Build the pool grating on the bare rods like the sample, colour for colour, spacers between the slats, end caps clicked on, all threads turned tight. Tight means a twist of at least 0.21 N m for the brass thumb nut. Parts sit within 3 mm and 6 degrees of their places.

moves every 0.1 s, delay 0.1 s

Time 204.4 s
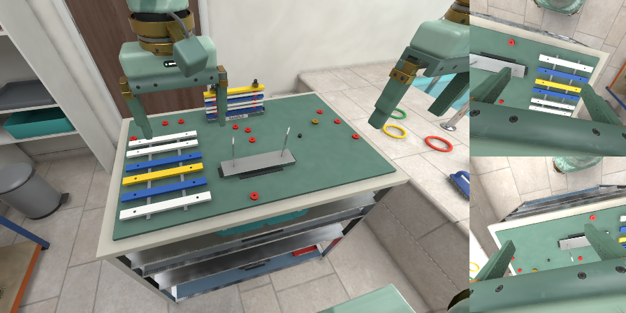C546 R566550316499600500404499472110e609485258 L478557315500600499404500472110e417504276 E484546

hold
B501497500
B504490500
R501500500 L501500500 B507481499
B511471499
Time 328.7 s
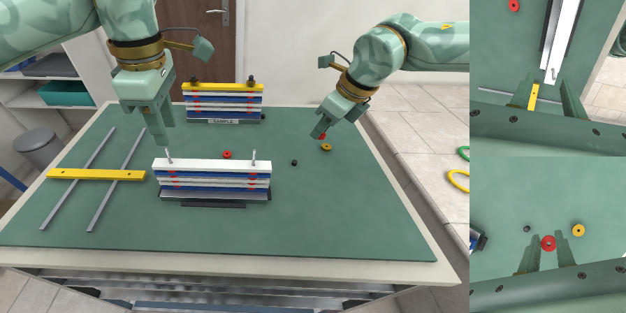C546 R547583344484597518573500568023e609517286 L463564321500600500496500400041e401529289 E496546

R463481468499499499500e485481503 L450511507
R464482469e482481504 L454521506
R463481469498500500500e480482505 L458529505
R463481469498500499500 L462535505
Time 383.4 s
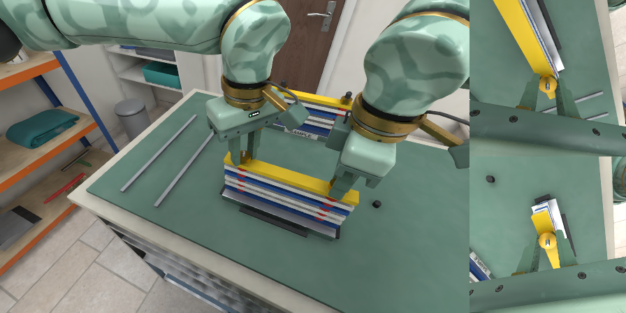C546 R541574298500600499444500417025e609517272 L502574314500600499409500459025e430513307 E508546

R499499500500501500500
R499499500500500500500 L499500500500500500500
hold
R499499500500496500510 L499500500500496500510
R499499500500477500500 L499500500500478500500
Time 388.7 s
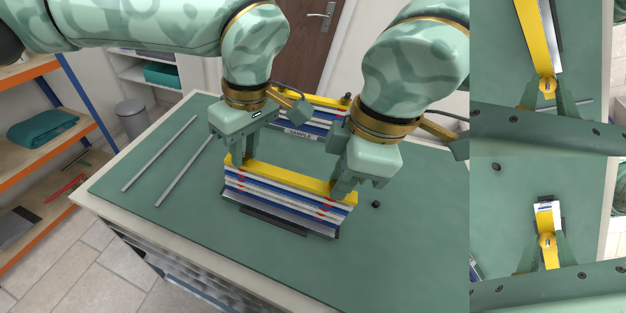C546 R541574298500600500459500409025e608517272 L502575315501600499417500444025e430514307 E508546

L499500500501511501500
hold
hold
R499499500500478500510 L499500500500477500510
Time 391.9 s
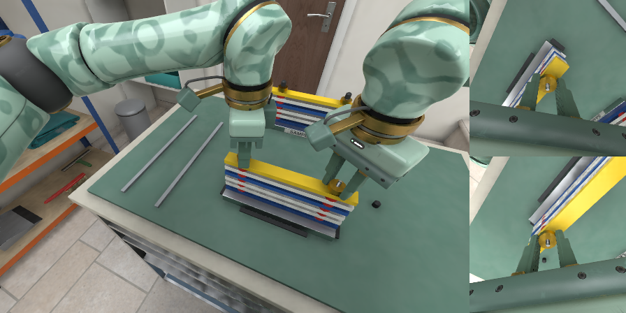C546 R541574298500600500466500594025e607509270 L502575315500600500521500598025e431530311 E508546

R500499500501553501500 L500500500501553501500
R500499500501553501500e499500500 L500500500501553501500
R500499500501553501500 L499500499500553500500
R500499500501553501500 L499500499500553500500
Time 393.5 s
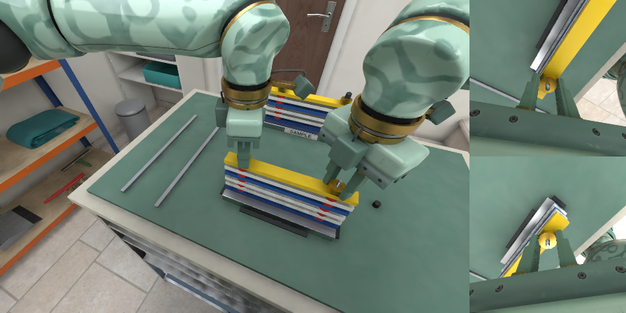C546 R541574298500600500537499407025e608514272 L502575315501600499482500402025e430516308 E508546

R499499500501553501500 L499500500501553501500
R499499500500552501500 L499500500501553501500
R499499500500549501500 L499500500500549501500
R499499500500531500500 L499500500500531501500
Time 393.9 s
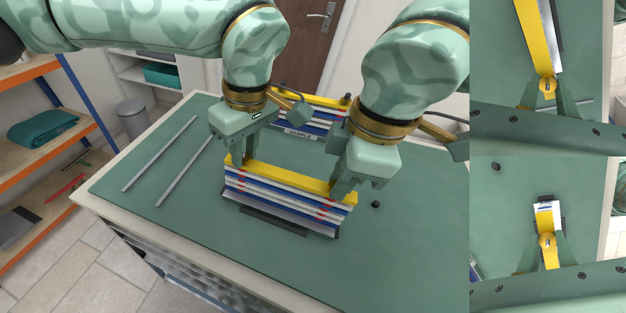C546 R541575298500600500459500409025e609517273 L502576315500600500417500444025e430514307 E508546

R500499500500511500500
hold
hold
R500499500500477500510 L499500500500478500510
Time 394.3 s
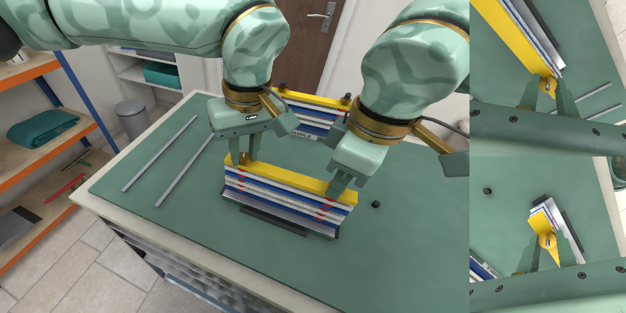C546 R541575298500600499436500423025e609518273 L502576315500600499405500469025e430513307 E508546

R500499500500455500500 L499500500500455500500
R499499500500447500500 L499499500500447500500e500508503
R500500499500447499500 L500499499500447500500
R500500499500448499500 L500500499500448500500
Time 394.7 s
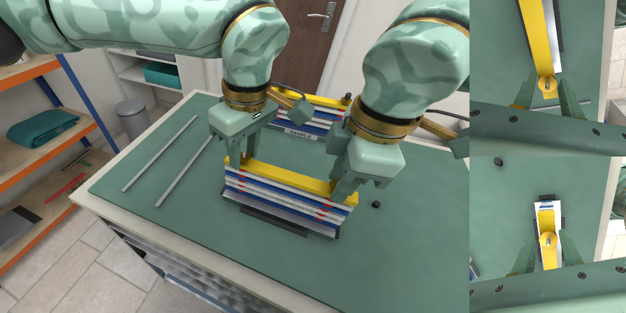C546 R541575298500600500484500401035e609516272 L502576315500600500434500425035e430515308 E508546

R500499499500447499500 L500500500500447500500
R500500499500447499500e498491497 L500499500500447499500
R500500499500447500500 L500499499500447499500
R499499500500447500500 L499500499500447500500
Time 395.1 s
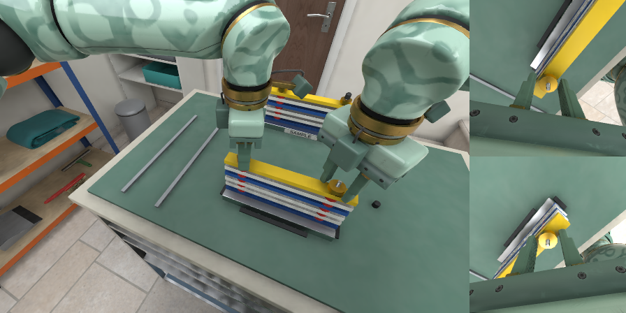C546 R541574298500600500568500426035e608513271 L502575315501600500518499402035e429518309 E508546

R500499500500448499500 L500499500500448500500
R500500499500447499500 L500499499500447500500
R500500499500447499500 L500500500500447500500
R500499500500447499500 L500500500500447500500
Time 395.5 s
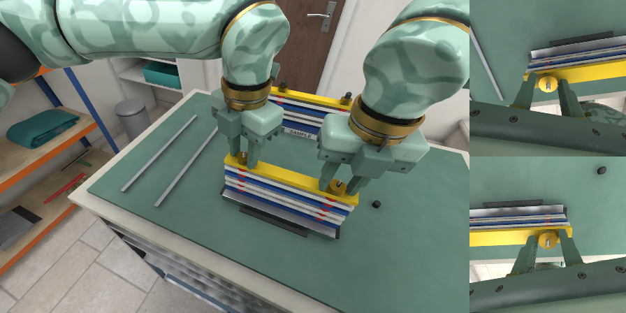C546 R541574298500600500600500497035e608511270 L502575315500600500583500445035e430521309 E508546

R500499500500448499500 L500500499500447499500
R500499499499447500500 L500499499500447499500
R500500499499447500500 L500499500500448500500
R500500500500448500500e500494497 L500500499500448500500
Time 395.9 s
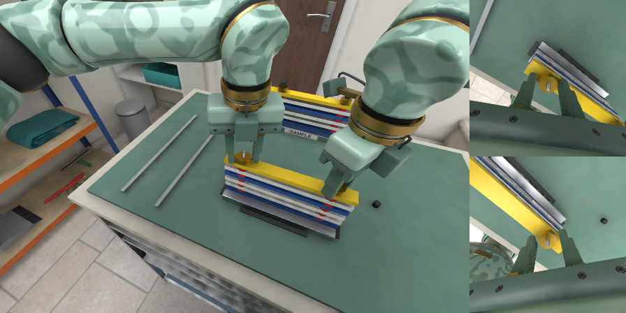C546 R541574298500600500578500563035e608510270 L502575315501600500599499512035e429524310 E508546

R500500499500448499500 L500500499500448500500
R499499499500447499500 L499499500500447500500
R499499499500448499500 L499500500500448500500e503515503
R500499500500447500500 L500500499500447499500
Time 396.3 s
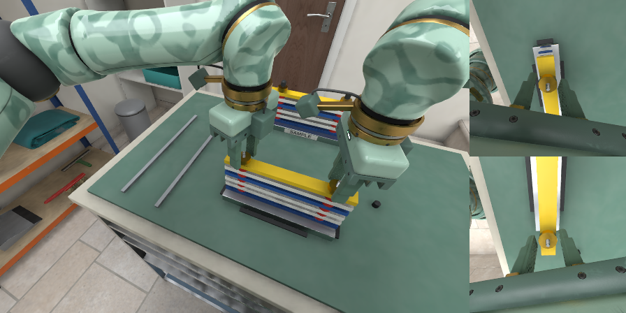C546 R541574298500600500510500600035e607508270 L502575315500600500561500579035e430527311 E508546

R500500500500447500500 L500500499500447499500
R500499500500447499500 L500499499500447500500
R500499499500455499481 L500500499500455500481
R500500499500492500500 L500500500500492500500
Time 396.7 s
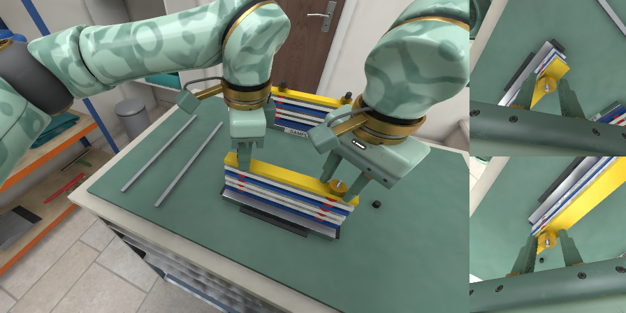C546 R541574298500600500435500576035e607508269 L502575315500600500485500599035e431533312 E508546

R500500500500531501500 L500500500500532500500
R500500500500550501500e500500500 L500500500500550500500
R500500500500553500500 L500500500500554501500
R500500500500553500500 L500500500500554501500
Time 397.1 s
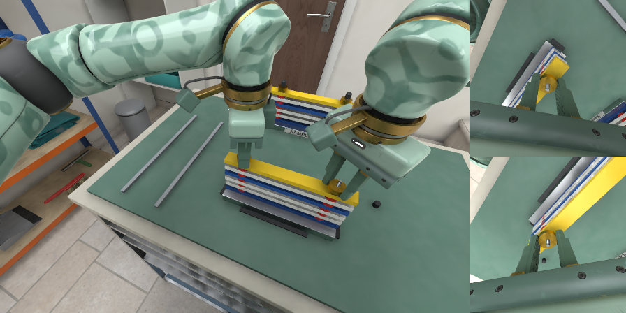C546 R541574298500600500466500594026e607508269 L502575315500600500520500598025e430531311 E508546

R500500500501553501500 L500500500501553501500
R500500500501553501500 L500500499501553501500
R500500500500553501500 L500500499500552501500
R500500500500553500500 L500500499500553500500
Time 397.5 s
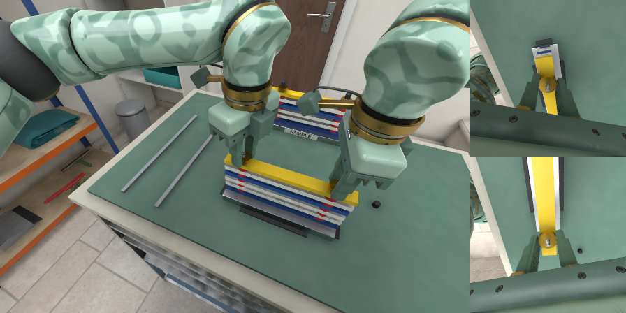C546 R541574298500600500534500594026e607509270 L502575315500600500579500561025e430527311 E508546

R500500500501553500500e500499500 L500500499500553501500
R500500499501553500500 L499500499500553501500
R500500499500553500500 L499500499500553501500
R500500499500553501500 L499500499500553501500
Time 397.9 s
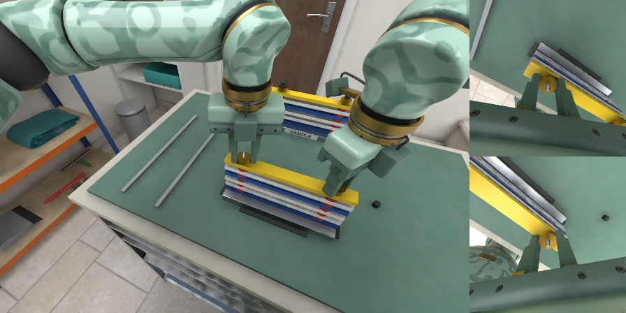C546 R541574298500600500595500531025e607511270 L502575315500600500597500476025e430521309 E508546

R500500499500553501500 L499500499501553501500
R500500499500552501500 L499500499501552501500
R500500499500553501500 L499500499500553501500
R499500499501553501500 L498500499500553501500
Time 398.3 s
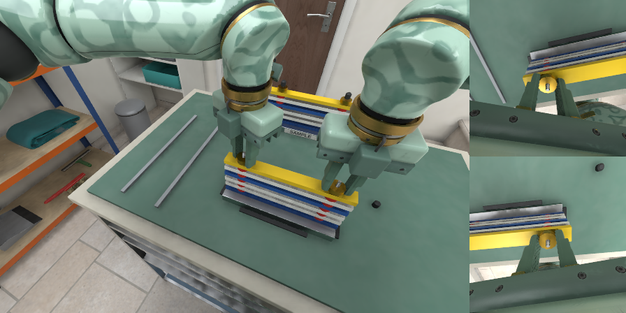C546 R541574298500600500588500453025e608513271 L503576315501600500550499414025e430518309 E508546

R499500499501553501500e501502500 L498500499501552501500
R499500499500552501500 L498500499501552501500
R499500499500553501500 L498500499501553501500
R499500499501553501500 L498500500501553501500
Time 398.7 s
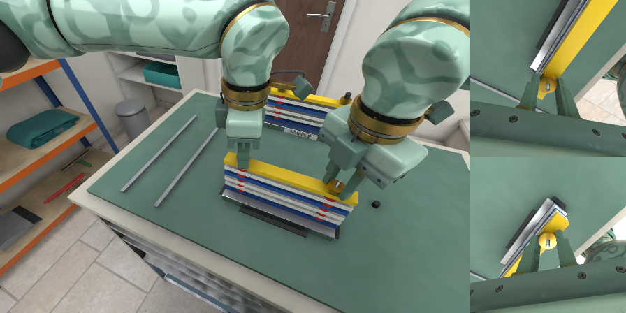C546 R541574298501600500528500404025e608514272 L502575315501600499473500404025e430515308 E508546

R499500500501553501500 L498500500501553501500
R499500500500552501500 L498500500501552501500
R499500500500549501500 L499500500501549501500
R499500500501531501500 L499500500500531501500
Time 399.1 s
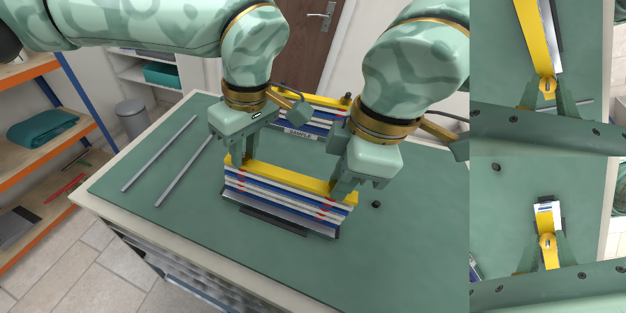C546 R541574298500600499460500409025e608517272 L502575315501600500417500444025e430513307 E508546

R499500500501511501500 L499500500500511501500
hold
hold
R499499500500477500510e498495499 L499499500500477500510
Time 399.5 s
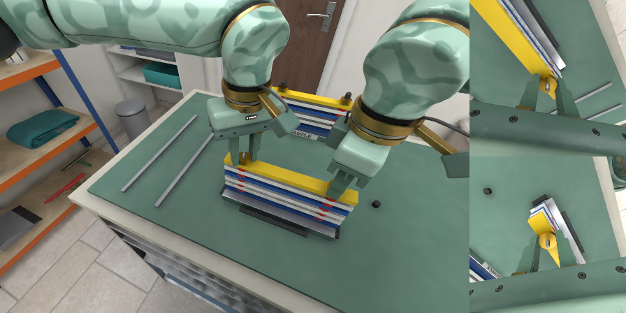C546 R541574298500600500436500423025e609518273 L502575315500600500405500469025e430513307 E508546

R499500500500455500500 L499499500500455500500
R499500500500448500500 L499500500500447500500e499508503
R500499500500447499500 L500500500500447500500
R500499500500447499500 L500500500500447500500
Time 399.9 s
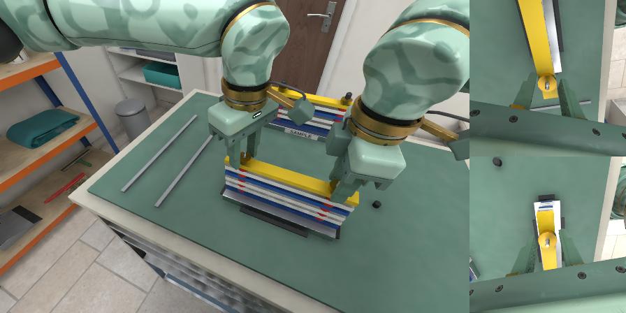C546 R541575298500600500483500401035e609516272 L502575315500600500434500425035e430514307 E508546

R500500499500448499500 L500499499500448500500
R500500499500447499500 L500499499500447499500
R500499500500447500500e498492497 L500499499500448499500
R500499500500447500500 L499500500500447500500
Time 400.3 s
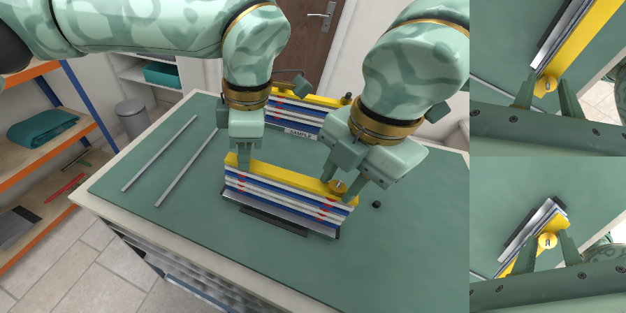C546 R541575298500600500559500420035e608514271 L502575315500600500508500400035e430517308 E508546

R500499499500448499500 L500500500500447500500
R500500499500448499500 L501499499500448499500
R500500500500447499500 L500500499500447499500
R500499500500447499500 L499500500500447500500
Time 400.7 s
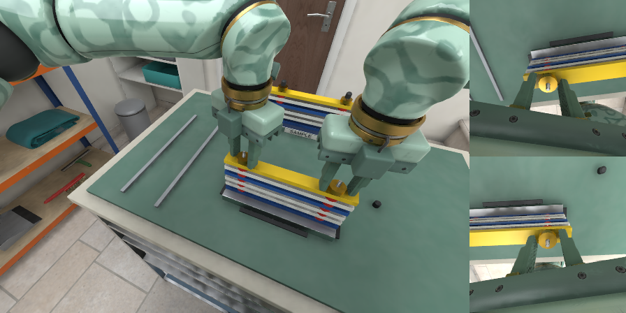C546 R541574298500600500599500487035e608511270 L502575315501600500577499437035e429520309 E508546

R499499499500447500500 L499500500500448500500
R499500499499447500500 L500500499500447500500
R500500499500448499500 L500499499500448500500
R500499500500448499500e499494498 L500499500500448499500
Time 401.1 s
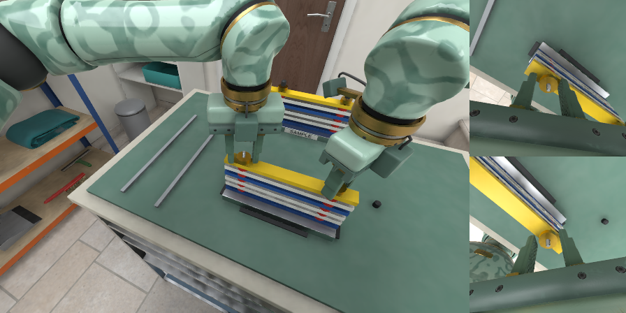C546 R541574298500600500578500563035e607510270 L502575315500600500599500512035e430523310 E508546

R500499500500447499500 L500500500500447499500e502514503
R500499500500447500500 L500500499500447500500
R500500499499447500500 L500500499500447500500
R500500499500448499500 L500500500500448499500
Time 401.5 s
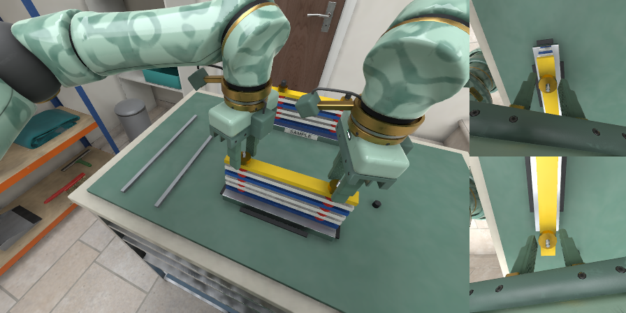C546 R541574298500600500509500600035e607508269 L502575315500600500561500580035e430528311 E508546

R500500499500447499500 L500500499500447499500
R500499499500447499500 L499500499500447500500
R500499500500455500481 L500499500500455500481
R500500500500491500500e500497499 L500499500500492500500
